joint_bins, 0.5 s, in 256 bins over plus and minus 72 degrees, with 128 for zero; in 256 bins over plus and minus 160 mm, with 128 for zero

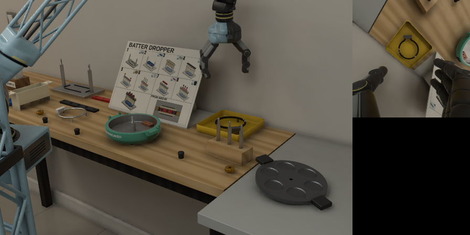R joints 58 39 18 74 -8 64 -146, 626 -574 228, 11 0 -99, -27 96 -3, 123, tips 0 -73 176, 30 63 178, 0 73 178, -30 65 178. Torso joints 489. Camera -886 -757 636, 91 22 -36, 22 -97 -3

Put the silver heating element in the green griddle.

120 103 123 164 134 95 167 205 128 128 128 128 128 128 128 128 128 128 128 128 128
